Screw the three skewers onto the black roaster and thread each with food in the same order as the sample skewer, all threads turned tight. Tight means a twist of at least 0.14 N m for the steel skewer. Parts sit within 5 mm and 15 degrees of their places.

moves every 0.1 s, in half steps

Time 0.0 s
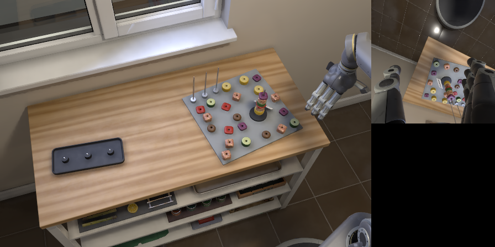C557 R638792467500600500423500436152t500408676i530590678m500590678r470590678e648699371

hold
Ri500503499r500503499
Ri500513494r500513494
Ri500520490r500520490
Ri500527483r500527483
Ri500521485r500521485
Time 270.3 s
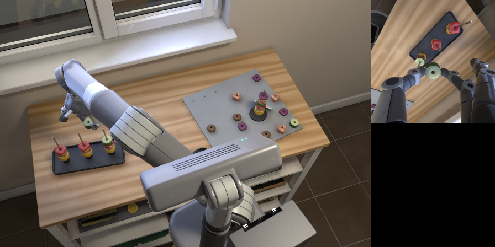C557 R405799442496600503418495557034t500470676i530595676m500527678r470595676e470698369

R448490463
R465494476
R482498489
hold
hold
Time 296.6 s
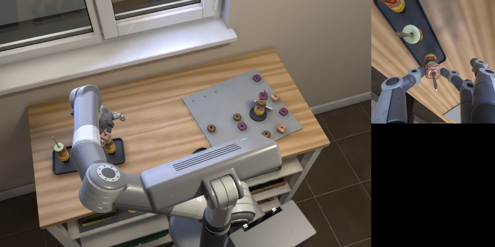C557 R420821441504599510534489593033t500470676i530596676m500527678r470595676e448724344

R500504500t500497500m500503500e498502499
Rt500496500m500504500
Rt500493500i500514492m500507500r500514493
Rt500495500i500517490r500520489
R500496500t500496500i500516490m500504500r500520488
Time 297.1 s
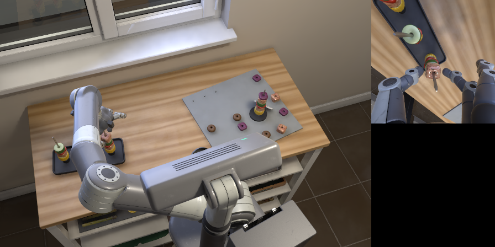C557 R420821441504599510534489593046t500464676i530607670m500533678r470607670e448724344

R502482501t500497500i500515489m500503500r500515489
R504470499i500512491r500511492
R517474499500502500500i500509493r500507494
R534488497500504500500
R556496493500508500500r500501498
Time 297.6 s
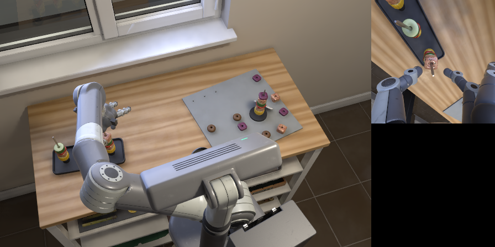C557 R426816440504599510536489593051t500462676i530624658m500536678r470621660e450720343

R581500491500514500500i500501499r500504496e513482483
R605504494498520499500e513482485
R621508496498524499500r500505496e512482493
R629512499500528500500r500505496
R631512501501532498500r500503497
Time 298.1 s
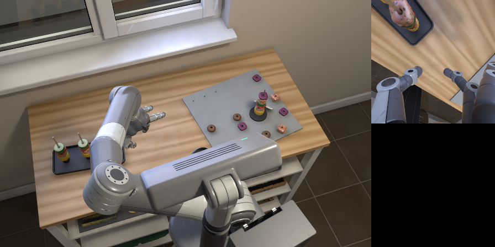C557 R457818438505599509556490582051t500462676i530623658m500536678r470624657e454714340

R629512505499534498500
R631514507499536498500e497498532
R632514512501538498500r500503497e495504542
R629512513501540498500e495504557
R629512515501540498500e495506569
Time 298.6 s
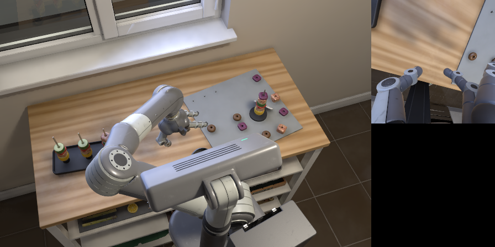C557 R494822440508600506582490557051t500462676i530623658m500536678r470622660e454713351

R630514518501540498500e498508581
R630516519499542498500e504512597
R629514521501542498500e512516607
R628514525501540498500e518518613
R625514527501540498500e529520618
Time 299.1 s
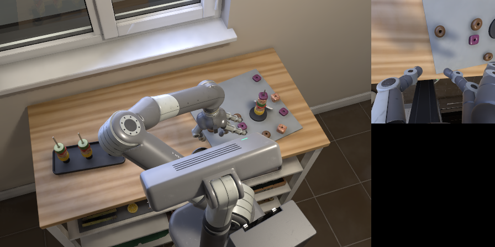C557 R530826446510600502597490520051t500462676i530623658m500536678r470622660e458715379

R626516531501540498500e541524621
R628516533501540498500e552528620
R627514535501538498500e561532617
R625514537502536499500e569534611
R622514538502534499500e577536602
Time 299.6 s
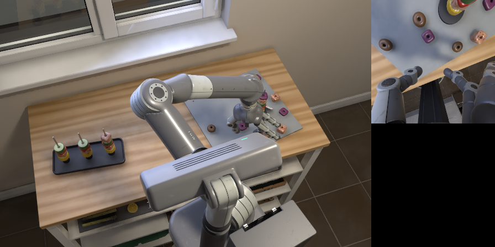C557 R566830455510599498598490483051t500462676i530623658m500536678r470622660e475723413

R624514541501532498500e586538594
R622514546501530498500e592544588
R618514547502526499500e593544576
R602514543502520499500e585540559
R583510538502516499500
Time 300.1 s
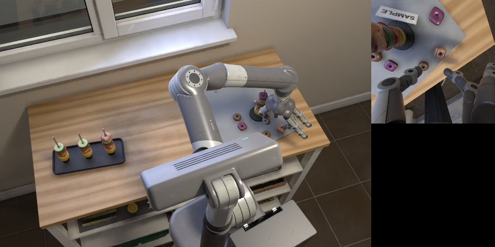C557 R598835466509599494591490459051t500462676i530623658m500536678r470622660e501734436

R558506531502510499500
R538504521502506499500
R518502511
hold
hold
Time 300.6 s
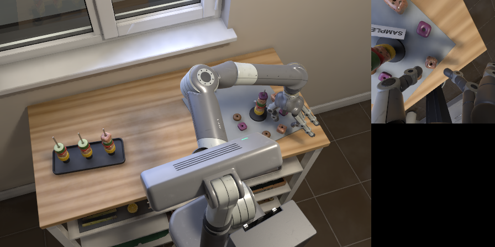C557 R605836470509599495589490455051t500462676i530623658m500536678r470622660e510738440

R498498499
R500502500
R500516500500502500500
R498534499500504500500
R498548499
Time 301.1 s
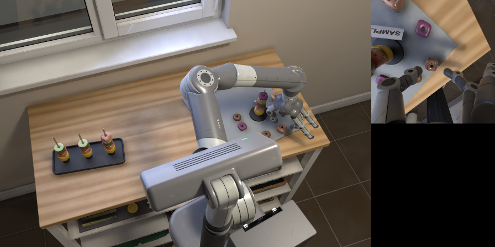C557 R605839470509599495588490454051t500462676i530623658m500536678r470622660e510740440

R500552500500502500500t500505500m500495500r500503497
R500542500e498532508
R498528499t500505500m500495500
R499514498t500505500m500495500
Rt500505500m500495500
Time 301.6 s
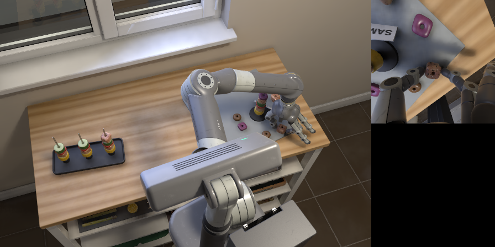C557 R605849469509599495588490453038t500468676i530623658m500530678r470621660e511747442

Rt500505500m500495500
Rt500505500m500495500
Rt500501500m500499500
Rt500502499i500500499m500495498r500502498
R500496500t500505498i500497503m500490497r500499501
R499484502t500507498i500493506m500488496r500495504
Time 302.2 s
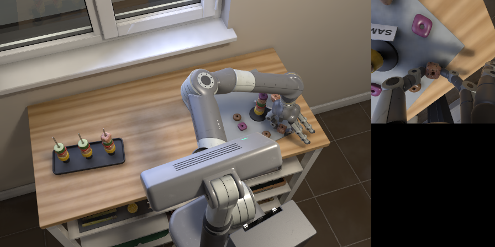C557 R605848469509599495588490453031t500471676i530620661m500526678r470619662e511746442

R499470502t500507498i500492506r500492506
R500458500t500508498i500491507r500492506
R497454497i500493505r500492506
R491460495i500494504r500492505
R482468491i500497502r500496503
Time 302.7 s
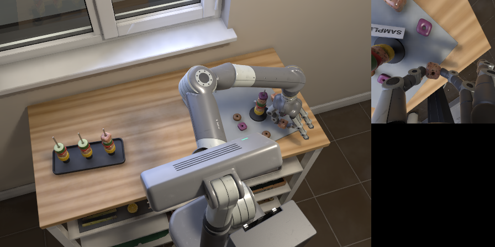C557 R603838469509599495588490453030t500471676i530609670m500525677r470607671e509739440

R462474481i500496502r500498501
R439476473i500496502r500498501e438480470
R412474465i500496502r500499500e415478456
R393472458i500495503r500504497e403472440
R384470455i500495503
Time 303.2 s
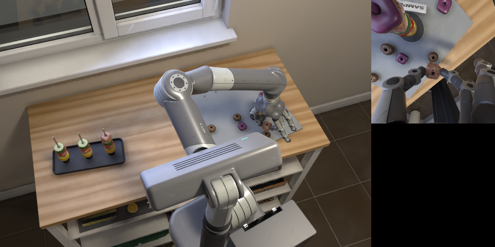C557 R581830460509599496588490453030t500471676i530602673m500525677r470601674e490732429

R381470457
R378470460
R378472462e409488402
R375472463
R375472465
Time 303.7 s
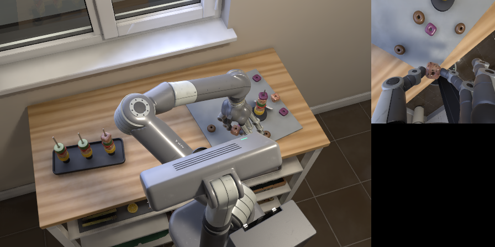C557 R550823451510599496588490453030t500471676i530600675m500525677r470601674e463727402

R374472467498502501500
R374474469
R373474471e455508386
R375474473
R373474477
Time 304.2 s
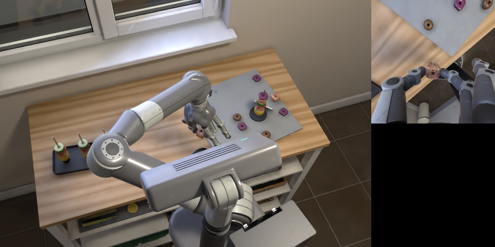C557 R511814442510599496587489452030t500471676i530600675m500525677r470601674e448728369

R371474479
R370474481
R370476481
R372476483
R369476486e497514451
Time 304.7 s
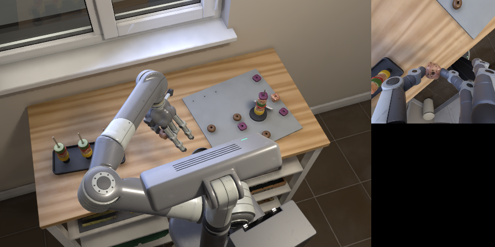C557 R475807437510599495587489452030t500471676i530600675m500525677r470601674e445731346

R368476488e496518463
R370476491
R370476491
R369478493499500502500
R368480496
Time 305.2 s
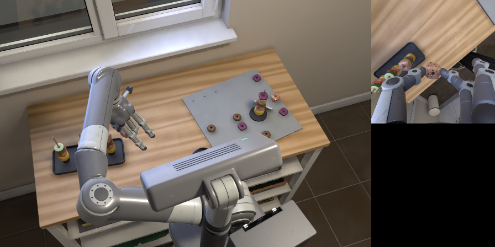C557 R439800434510599495587489452030t500471676i530600675m500525677r470601674e444735339

R368480498
R367480500
R372484504
R384490505e491522547
R405494507e491526547
